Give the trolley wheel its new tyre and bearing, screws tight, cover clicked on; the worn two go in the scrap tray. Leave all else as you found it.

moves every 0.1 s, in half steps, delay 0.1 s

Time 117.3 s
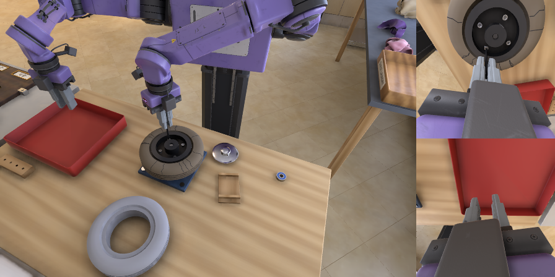C547 R393621394500600500402500522025e383571477 L471625378500600500424500436008e549541386

L508478499500632500500e528540468
L509488494500652500500e528554464
L511496488500660500500e526560464
L512498484500662500500e526564467
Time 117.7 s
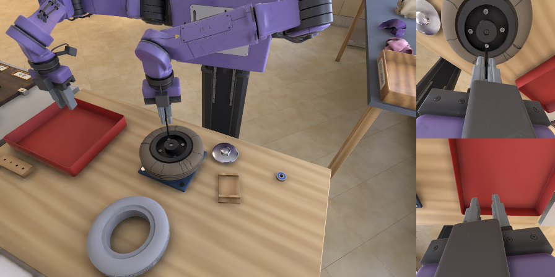C547 R394621394500600500402500522025e383571477 L472621378500600500400500497008e553545382

L512500477500664500500e524568470
L513500472500664500500e523566475
L512500467500664500500e518568478
L511500464500664500500e517566483
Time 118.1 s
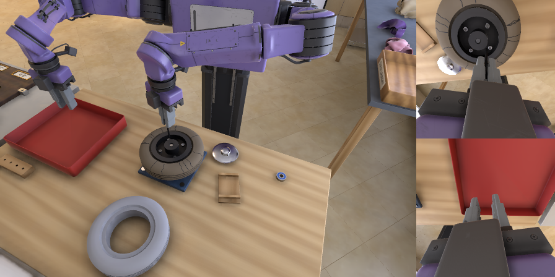C547 R394621394500600500402500522025e383571477 L474621375500600500435500576008e557555377

L512500462500664500500e515564486
L511500461499664502500e508564489
L511500461499664502500e509566491
L508502461499664502500e503562495
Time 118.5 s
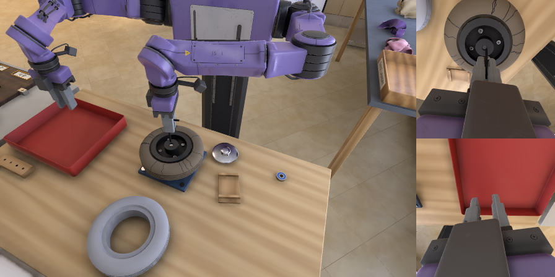C547 R394621394500600500402500522025e383571477 L476621369500600501519499598008e560566375

L508502464497664500500e498562499
L506502467498664499500e496558502
L504500471498664499500e489554505
L503500475500664500500e488552506
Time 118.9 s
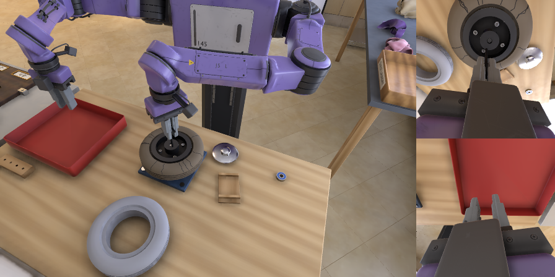C547 R394621394500600500402500522025e383571477 L477621363500600500588500547008e560576374

L501500481500664500500e489554509
L502502487500664500500e487554511
L500512493499664502500e486556512
L498522499500664500500e486560517
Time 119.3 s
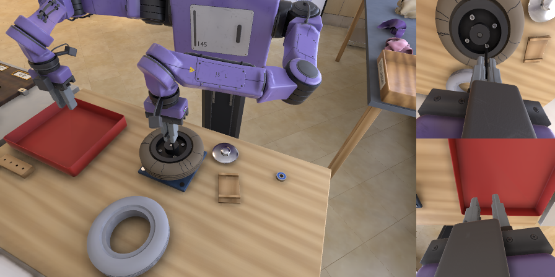C547 R394621394500600500402500522025e383571477 L477621360500600500592500461008e558584375

L498528503500664500500e490550515
L499530504500656500500e493542513
L499522504500616500500e500524507
hold
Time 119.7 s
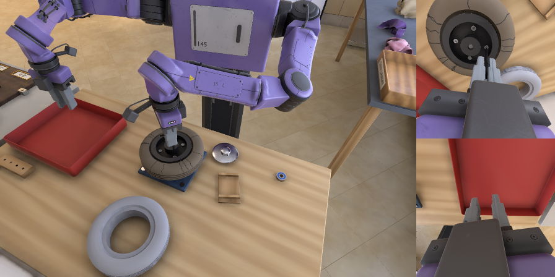C547 R394621394500600500402500522025e383571477 L477625360500600500530500405008e556592378

hold
hold
hold
hold
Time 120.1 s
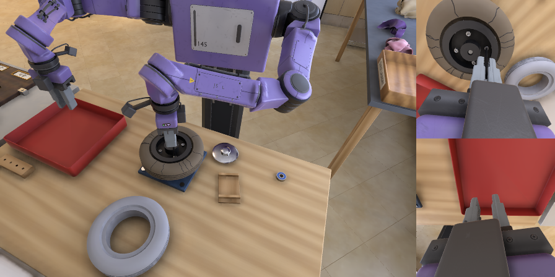C547 R394621394500600500402500522025e383571477 L477626361500600500511500401008e556594378

hold
L500508500
L501514498
hold
L500508500
hold
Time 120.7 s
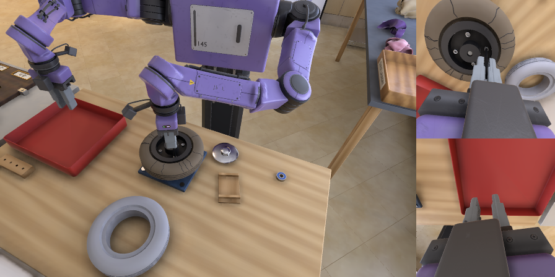C547 R394621394500600500402500522025e383571477 L477628360500600500511500401008e556594378

L502502501
hold
hold
hold
hold
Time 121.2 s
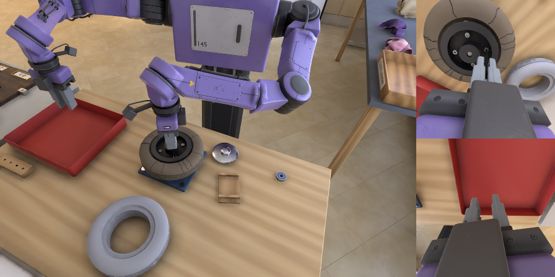C547 R394621394500600500402500522025e383571477 L477628361500600500511500401008e556595378

L501500498500452500500
L501500496500402500500e511476491
L502498494500362500500
L503498492500344500500e514462488
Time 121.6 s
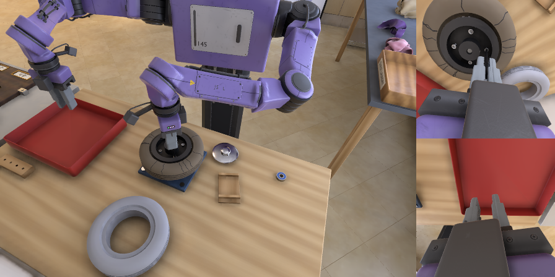C547 R394621394500600500402500522025e383571477 L477628360500600500539500408008e557593378

L505498493500338500500e514460488
L506498495500336500500e515460489
L507498497500336500500e515456489
L508498499500336500500
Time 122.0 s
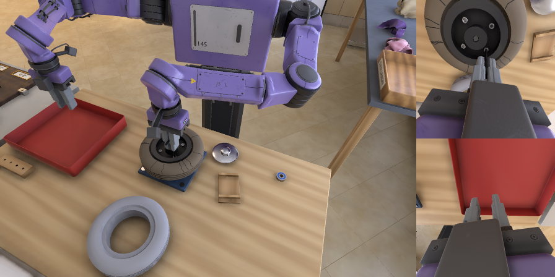C547 R394621394500600500402500522025e383571477 L478628359500600500596500471008e559587376

L507498500498336499500e513456492
L506498502500336500500
L506498502500336500500e506456495
L505498503500336500500
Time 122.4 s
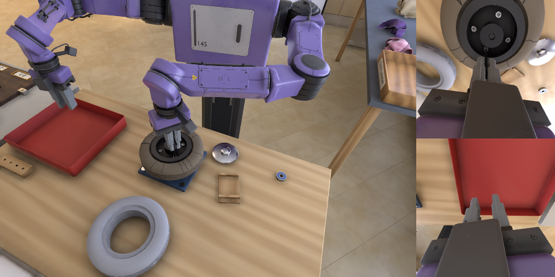C547 R394621394500600500402500522025e383571477 L479628359500600500583500556008e561580374

L505498503501336498500e506448499
L504498505501336498500e504450501
L503498507500336500500
L501498506500336500500e495450504
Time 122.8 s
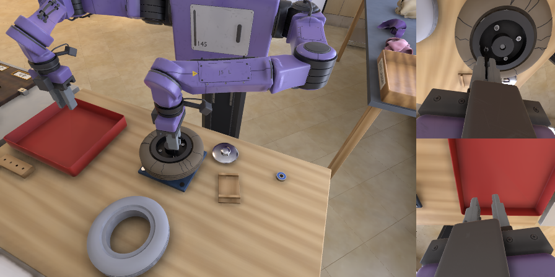C547 R394621394500600500402500522025e383571477 L479628360500600500509500600008e562572374

L500498507500336500500
L498498506500336500500e491450509
L497498505500336500500
L496498502500334500500e486452512
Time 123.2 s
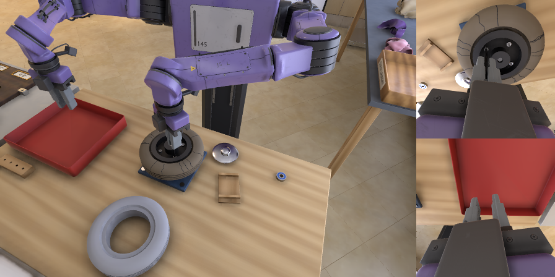C547 R394621394500600500402500522025e383571477 L479628361500600500428500570008e561563375

L496498502500334500500
L494498501500336500500e482448519
L496498499500336500500e478448521
L495498497500344500500
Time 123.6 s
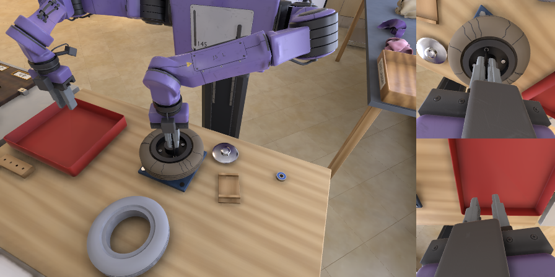C547 R394621394500600500402500522025e383571477 L478628362500600500401500487008e559555377

L497492498500384500500
L500486497500440500500e496478509
L502484501499520502500e508504496
L504490501499588502500e519528484
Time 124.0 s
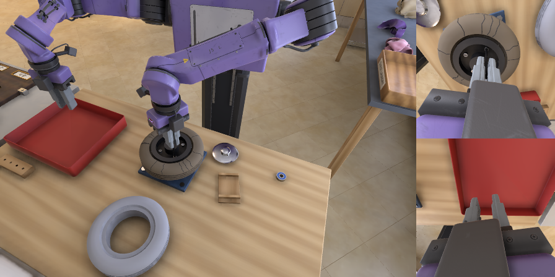C547 R393621394500600500402500522025e383571477 L478627361500600500424500435008e556549380

L506496502500632500500e521542481
L506500499500652500500
L506500499500660500500e520554480
L506500499500662500500
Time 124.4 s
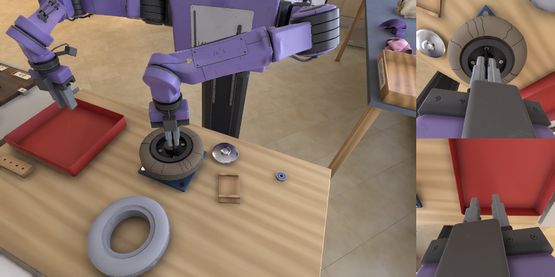C547 R394621394500600500402500522025e383572477 L478626361500600500400500497008e559553378

L507500497500664500500e519556484
L505500496500664500500e514554488
L505500493500664500500e510556490
L503500492500664500500e506558492
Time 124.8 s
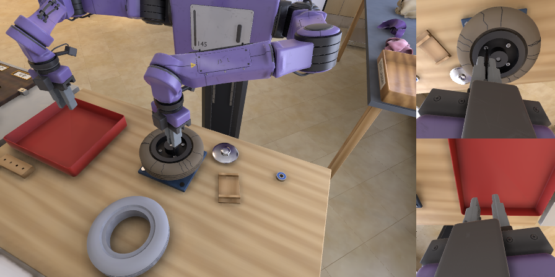C547 R394621394500600500402500522025e383571477 L479626361500600500435500576008e562562375

L502500494500664500500e499556494
L500500493500664500500
Re500502500 L497500493499664502500e496550499
L496500495499664502500e494552501
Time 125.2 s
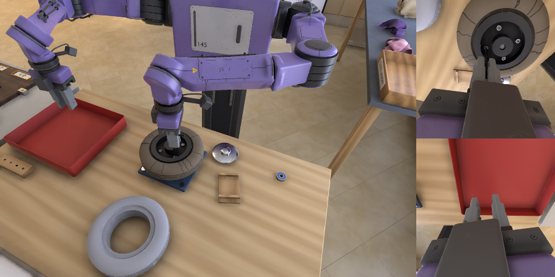C547 R394621394500600500402500522025e383572477 L479626360500600501518499598008e562571374

L495500497499664502500
L495500497498664499500e491550506
L494500498498664499500
L494500501500664500500e484550508
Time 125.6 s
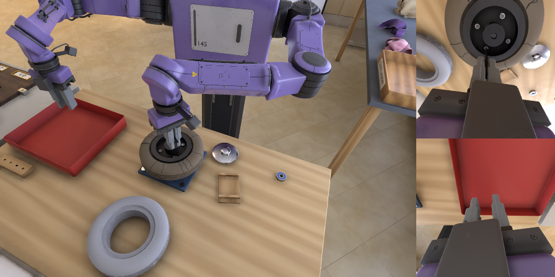C547 R394621394500600500402500522025e383571477 L479626359500600500588500547008e561578374

L494500501500664500500
L496500502500664500500e486552512
L496500502500664500500
L497500505500664500500e487550515
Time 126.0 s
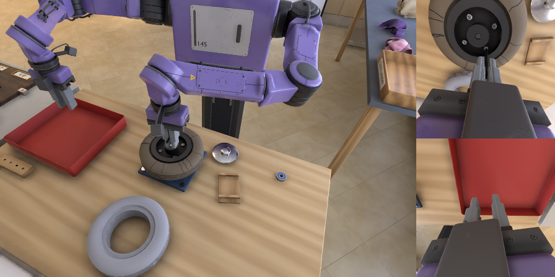C547 R394621394500600500402500522025e383571477 L478626360500600500592500461008e559585375

L497500505500664500500
L498500506500656500500
L499500504500616500500
Le499504502
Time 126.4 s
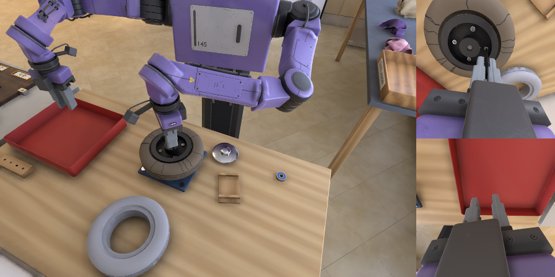C547 R393621394500600500402500522025e383571477 L477626360500600500530500405008e556592378

hold
hold
L500500500
hold
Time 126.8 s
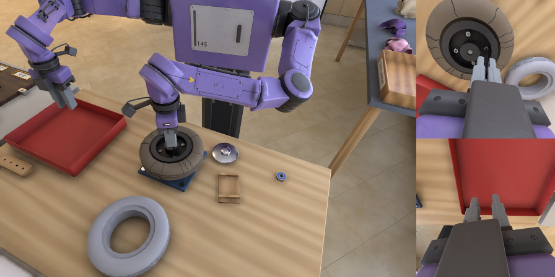C547 R394621394500600500402500522025e383571477 L477626361500600500511500401008e556593378

hold
L500508500
L502516501
L502516501
hold
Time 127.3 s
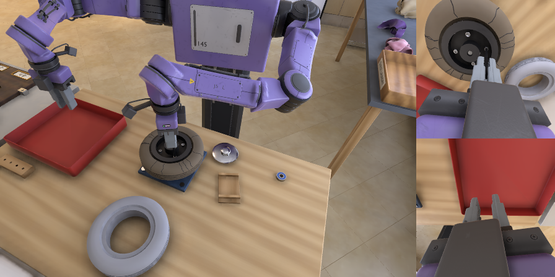C547 R394621394500600500402500522025e383571477 L477628361500600500511500401008e556593378

hold
hold
L501500498500452500500
L501500496500402500500e511474491
